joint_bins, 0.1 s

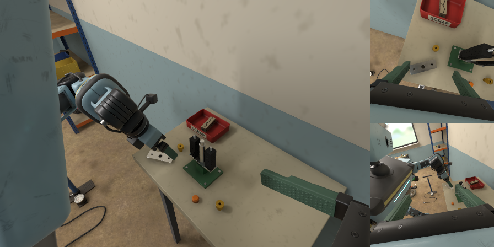R joints 87 33 -10 114 -56 89 -19, 389 -138 325, -20 94 -29, 98 21 0, 110. L joints 108 53 -69 138 -112 102 91, 439 217 82, 41 5 -91, 21 -98 4, 106. Torso joints 367. Base. Camera 303 -190 541, 37 65 -67, 84 -54 -7

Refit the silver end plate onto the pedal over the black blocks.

128 128 128 128 128 128 128 255 130 121 116 130 121 141 159 246 128 128 128 128
